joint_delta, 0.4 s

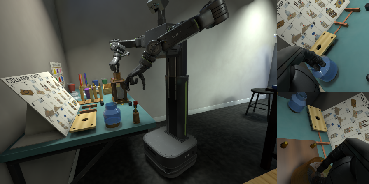R joints 93 45 -106 126 53 -60 63, 448 -79 961, -5 -5 -100, 86 50 -7, 3, tips 13 27 105, 14 49 106, 6 37 56, -8 35 50, -18 34 45. L joints 100 71 -124 107 77 -28 13, 503 300 905, 0 0 -100, -87 50 0, 65, tips 13 0 105, 20 -78 105, 5 -78 105, -8 -34 55, -18 -33 50. Torso joints 745. Base. Camera 803 832 1032, -49 -84 -24, -85 52 -7

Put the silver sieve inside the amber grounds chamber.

R501500500500500500500504t500498500i500503500m500500500r500500500l500500500 L500500500500500500500501t500500500i500500500m500500500r500500500l501500499 B500500500
